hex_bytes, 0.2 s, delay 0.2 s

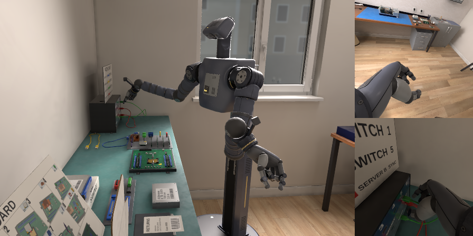R -407 404 2086, -55 84 0, -10 -6 99, 18, tips 14 24 125, 15 71 126, 6 43 73, -10 41 65, -21 39 59. L 305 408 768, -2 70 -72, -97 -19 -16, 17, tips 15 -24 124, 15 -69 125, 6 -43 74, -9 -40 65, -22 -39 59. Base. Camera 577, 0 25 97, 100 -1 0

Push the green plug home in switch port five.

7FD7FC7FE800800800D3380E81D8017FF7DD800800800800800800800800800800800800800800800800D33800800800800800800800800800800800800800800800800800800
